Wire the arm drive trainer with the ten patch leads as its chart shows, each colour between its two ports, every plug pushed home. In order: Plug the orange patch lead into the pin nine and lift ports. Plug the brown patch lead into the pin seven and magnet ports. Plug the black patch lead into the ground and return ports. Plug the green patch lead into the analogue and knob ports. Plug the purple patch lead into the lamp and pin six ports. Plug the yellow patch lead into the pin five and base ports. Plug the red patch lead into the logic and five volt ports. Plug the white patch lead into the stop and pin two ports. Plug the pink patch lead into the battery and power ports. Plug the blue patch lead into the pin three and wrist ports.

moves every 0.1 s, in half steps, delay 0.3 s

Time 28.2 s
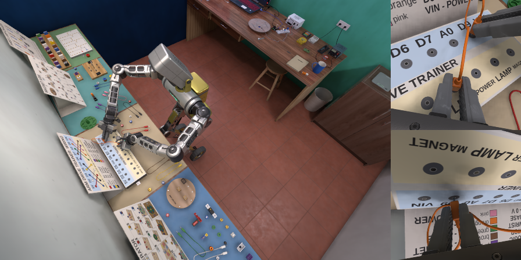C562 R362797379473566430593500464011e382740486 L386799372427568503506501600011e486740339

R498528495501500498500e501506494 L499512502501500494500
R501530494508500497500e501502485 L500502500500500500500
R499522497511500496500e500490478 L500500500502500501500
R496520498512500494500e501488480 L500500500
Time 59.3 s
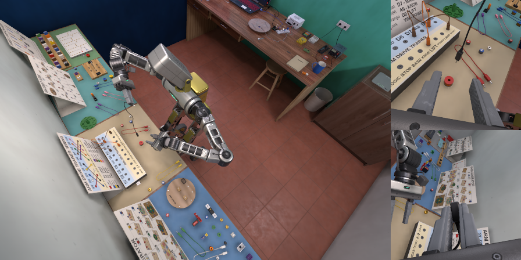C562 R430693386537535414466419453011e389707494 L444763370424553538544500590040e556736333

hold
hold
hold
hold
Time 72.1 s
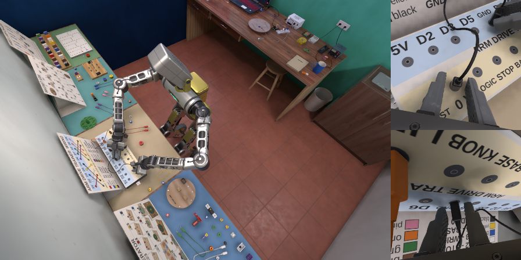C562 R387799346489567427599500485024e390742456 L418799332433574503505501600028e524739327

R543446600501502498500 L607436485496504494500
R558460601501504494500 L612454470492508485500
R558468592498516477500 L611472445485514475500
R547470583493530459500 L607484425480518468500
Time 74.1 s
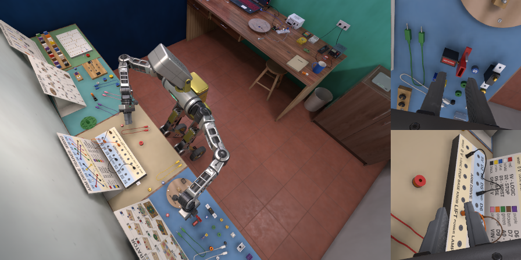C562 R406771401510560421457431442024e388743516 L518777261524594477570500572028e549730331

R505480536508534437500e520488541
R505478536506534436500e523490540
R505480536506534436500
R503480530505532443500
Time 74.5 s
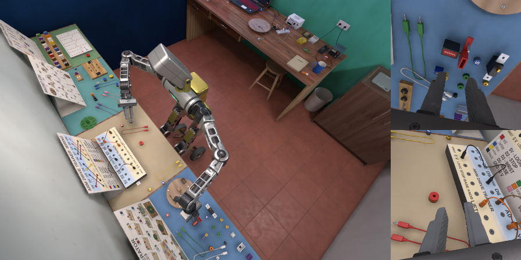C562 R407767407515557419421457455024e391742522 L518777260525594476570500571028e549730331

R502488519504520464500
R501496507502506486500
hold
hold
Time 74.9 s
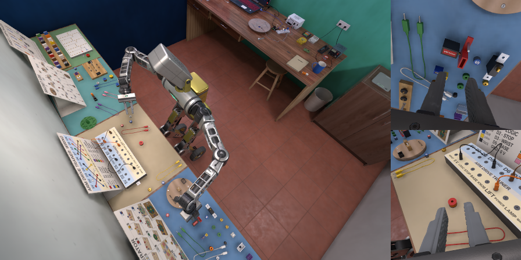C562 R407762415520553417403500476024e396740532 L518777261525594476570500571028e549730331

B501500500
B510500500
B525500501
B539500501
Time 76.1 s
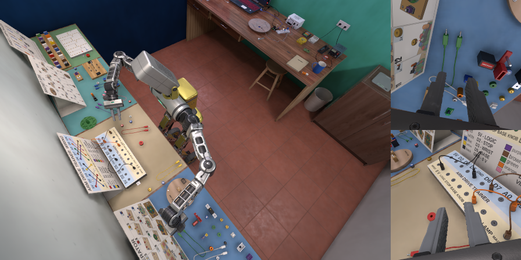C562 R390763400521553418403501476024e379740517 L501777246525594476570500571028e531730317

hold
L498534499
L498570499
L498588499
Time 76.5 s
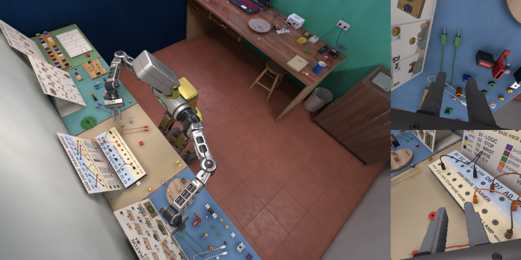C562 R390763401521553418403501476024e379740518 L501777247525594476570500571028e532730317

L496580500502500501500
L496550500
hold
hold
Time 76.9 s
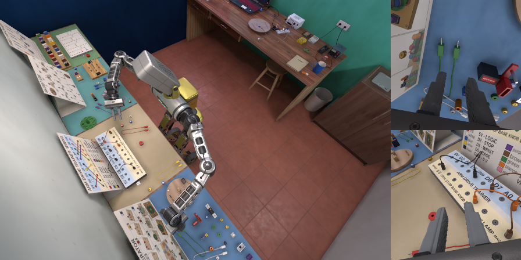C562 R390762401521553418403501476024e379740518 L501793246525594476570499571028e531734316

hold
L504518495500498500496
L508536493499494502500
L508546493499490502500
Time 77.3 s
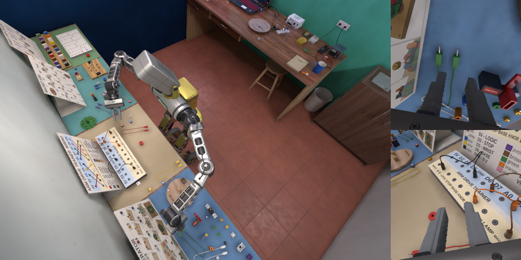C562 R390762401521553418403501476024e379740518 L500795246525594476570499571028e530734316

L506544492500490500500
L506540492
L508536493
L508532493
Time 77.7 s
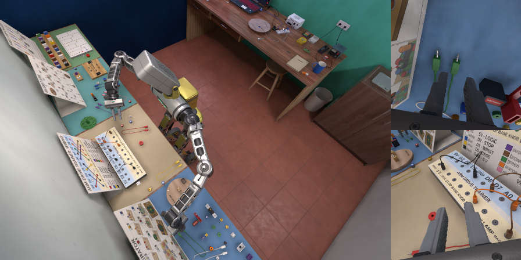C562 R390762401521553418403501476024e379740518 L502803245526594478566500575024e528737315

L505530494
L504518497
L503506499
hold
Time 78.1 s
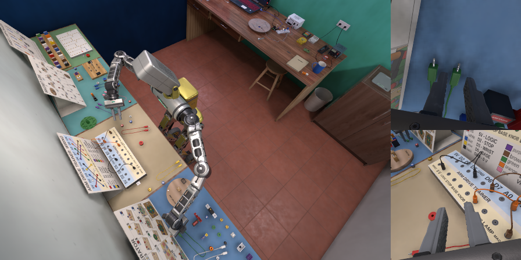C562 R390763401521553418403501476024e379740518 L504811243526594478565500576024e525740315

hold
R500500500500500500516 L500500500500500500476
hold
hold
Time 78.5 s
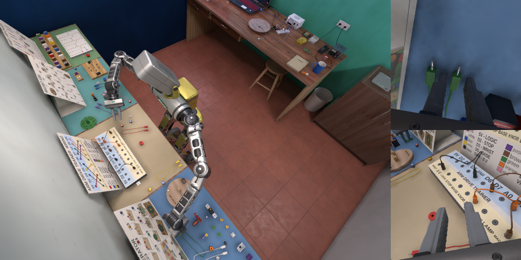C562 R390763401521553418403501476024e379740518 L504811243526594478565500576024e525740315

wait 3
L500496500
L498474499
L498448499499500502500
L499434502500498504500
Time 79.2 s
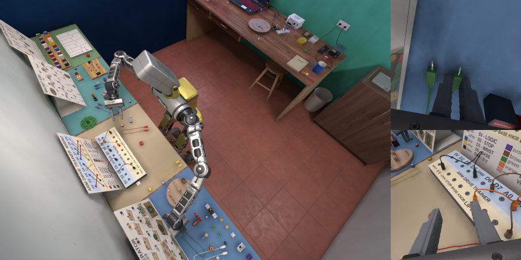C562 R390763401521553418403501476040e379740518 L504811243526594478565500576011e525740315

L499434502501496507500
L498430499503496508500
L500420500503496508500
L497398501502496510500
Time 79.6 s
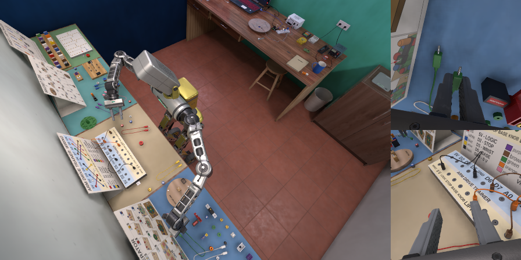C562 R390762401521553418403501476040e379740518 L504801243524595478565501576011e528737316

L497380501501494512500e502458505
L497370501503494512500e489454504
L496370503504494515500
L493372505504492515500
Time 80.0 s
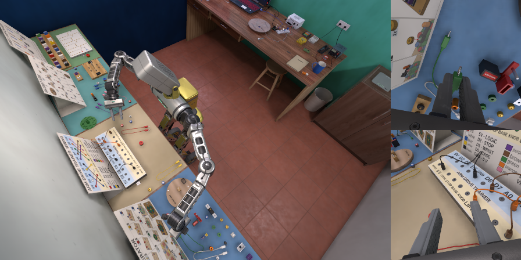C562 R390763401521553418403501476040e379740518 L503778243516597480561506579011e530730317

L491372509503492517500
L482380523505492518500
L474390534505490518500
L468400547505490518500
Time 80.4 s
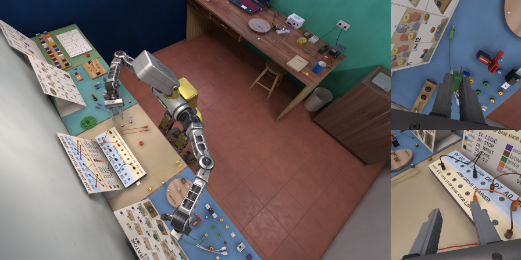C562 R390762401521553418403501476040e379740518 L502753244507598483557510582011e526723317

L465410554505492518500
L459418562506492519500e508464515
L453424569507492517500e515456523
L449430582507492517500e531456528
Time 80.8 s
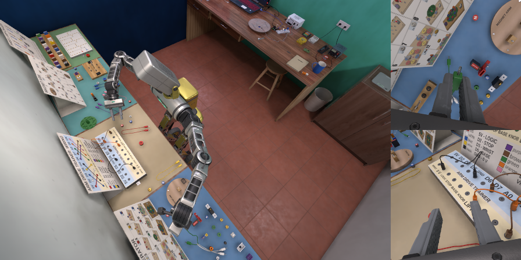C562 R390763401521553418403501476040e379740518 L497730252495599486550515585011e521712319

L443440595508492520500e539470525
L437452603508492520500e538486518
L432460607509492518500e528494511
L431462611509492518500e519498507
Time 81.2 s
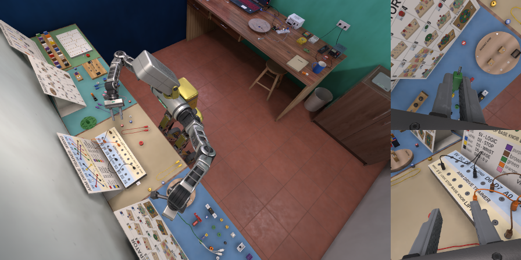C562 R390763401521553418403501476040e379740518 L485713271481598490541517589011e527703324

L431462611509494518500e512494508
L429464610509494518500e505488509
L427464609509492518500e497484510
L425466608509492518500e490478511
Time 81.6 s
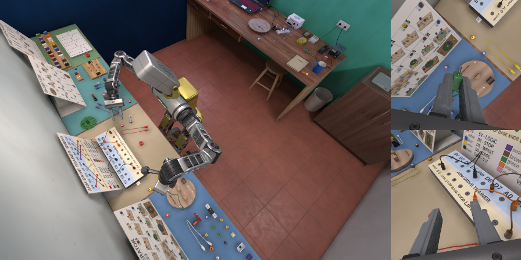C562 R390762401521553418403501476040e379740518 L471705294470595494534517593011e532701327

L422468607510494520500
L418470605510494520500
L415474601509494518500
L412476599509494518500e467466517
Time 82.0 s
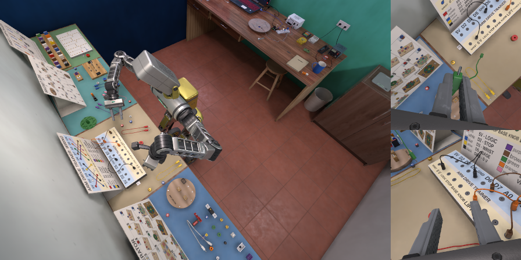C562 R390763401521553418403501476040e379740518 L458698314460592497528515595011e531698328

L409480600511494519500e460470514
L408480598511494519500e451474510
L405484596512494517500
L403486595512494517500
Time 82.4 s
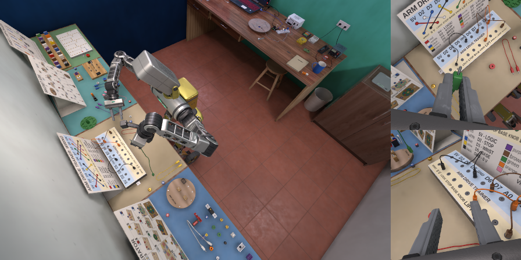C562 R390763401521553418403501476040e379740518 L440693335449586500521512597011e526692331

L405488592511494519500
L420490574510496516500
L437494556507498512500e463480522
L447494545506498512500e469482523
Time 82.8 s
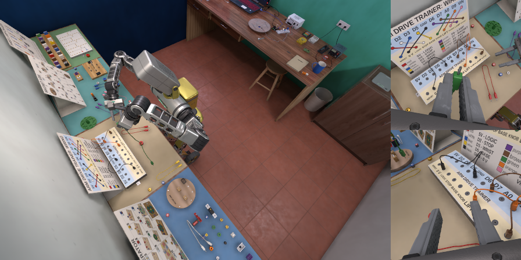C562 R390763401521553418403501476040e379740518 L421690356439579504515506599011e514685335

L450494544506498510500
L456494541505498509500
L464496534504498506500
L479496521
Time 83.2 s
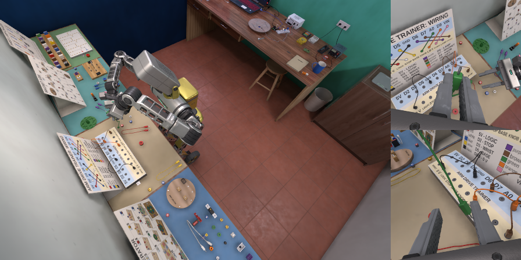C562 R390763401521553418403501476040e379740518 L406688369432573507512502599011e504680341

hold
L498500499
hold
hold
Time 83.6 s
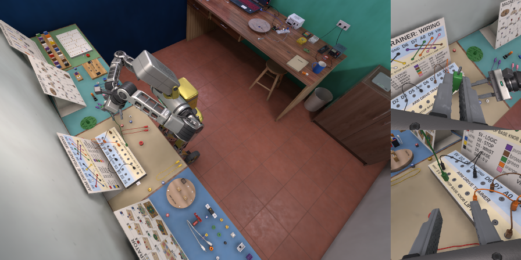C562 R390762401521553418403501476040e379740518 L401688374430571507511501599011e500679343

hold
hold
B497500500
B486500501
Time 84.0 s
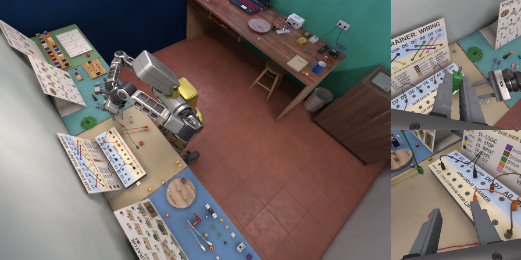C562 R390762401521553418403501476040e379740518 L401688374430571507511501599011e500679343

B470500501
L506496505499500502500 B458500502
B455500502
L500500500 B463500502
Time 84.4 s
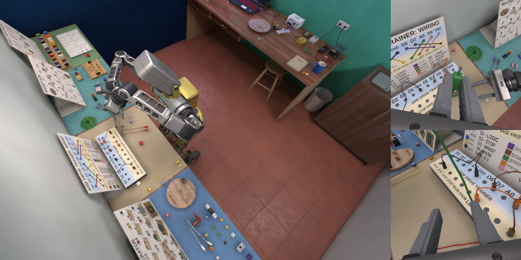C562 R394763404521553418403501476040e383740521 L405688376430571507511500599011e504679347

B479500500
hold
hold
hold
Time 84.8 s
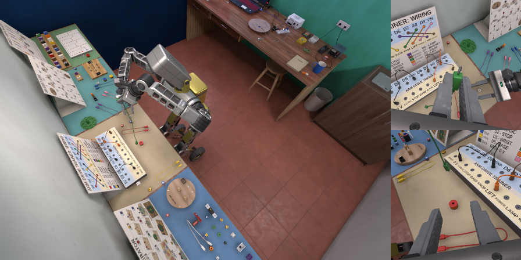C562 R407762414521553418403500475040e395740531 L419687387430571507510501599011e517679357

hold
hold
hold
hold
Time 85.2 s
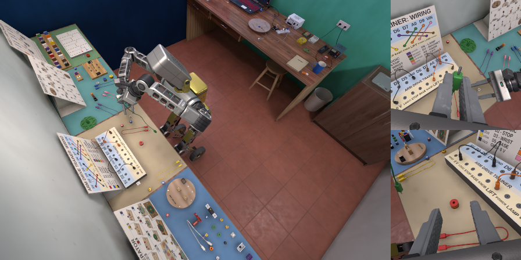C562 R406762413521553418403501475040e395740530 L417688386430571507511501599011e516679356

hold
hold
hold
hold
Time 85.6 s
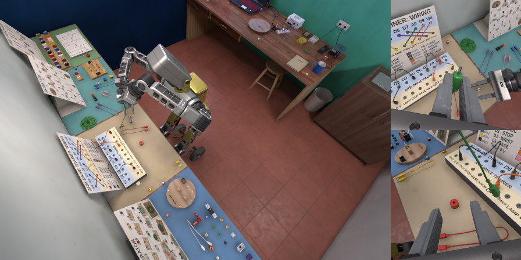C562 R406762413521553418403501475040e395740530 L417688386430571507511501599011e516679356

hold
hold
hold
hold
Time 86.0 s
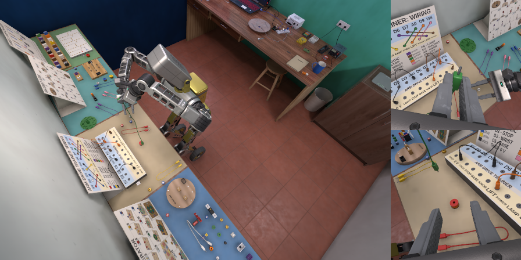C562 R407762413521553418403501475040e395740530 L418688386430571507511501599011e516679356

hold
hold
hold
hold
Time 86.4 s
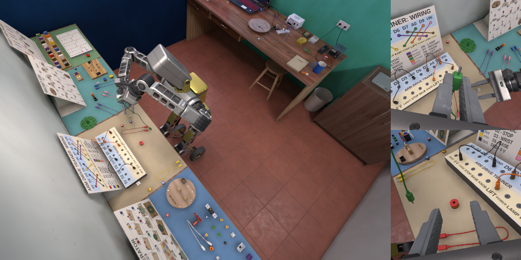C562 R407762413521553418403501475040e395740530 L418688386430571507511501599011e516679356

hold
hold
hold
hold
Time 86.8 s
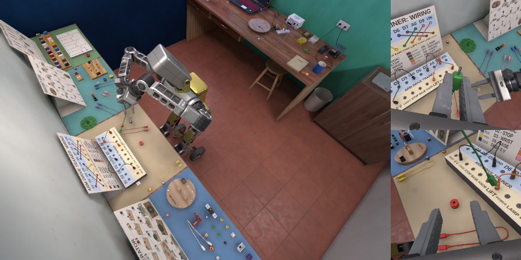C562 R407762413521553418403501475040e395740530 L418688386430571507511501599011e516679356

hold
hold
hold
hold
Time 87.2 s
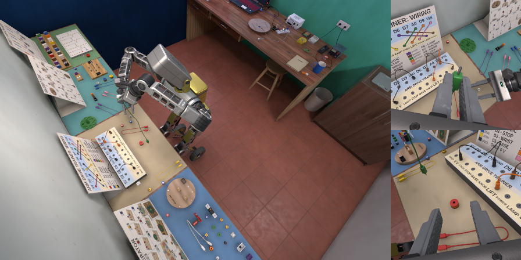C562 R407762413521553418403501475040e395740530 L418688386430571507511501599011e516679356

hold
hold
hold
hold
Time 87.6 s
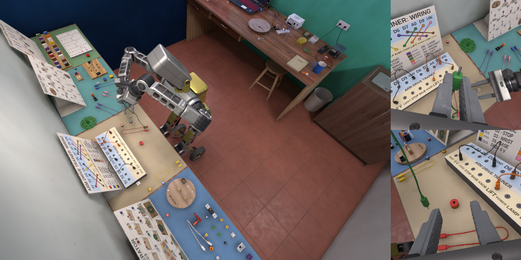C562 R407762413521553418403501475040e395740530 L418688386430571507511501599011e516679356

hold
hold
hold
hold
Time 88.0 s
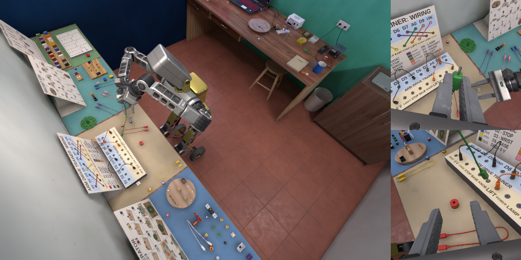C562 R407762413521553418403501475040e395740530 L418688386430571507511501599011e516679356

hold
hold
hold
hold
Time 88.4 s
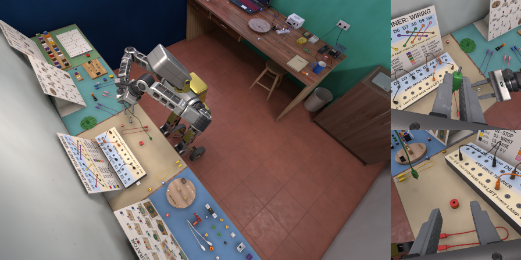C562 R407762413521553418403501475040e395740530 L418688386430571507511501599011e516679356

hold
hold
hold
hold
